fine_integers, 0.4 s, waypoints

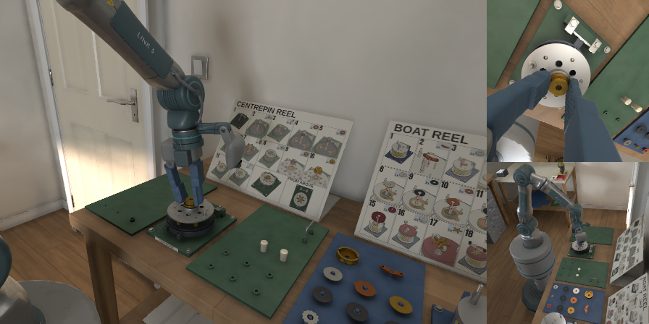R 224 -373 90, -8 -12 -99, -56 -81 14, 26. Base. Camera -368 -244 431, 86 -35 -37, -35 -93 7
22381,-37262,9040,28666,-8968,-622,2636,0,0,0

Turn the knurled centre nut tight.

22436,-37221,9015,28707,-8851,-630,4176,6,6,1
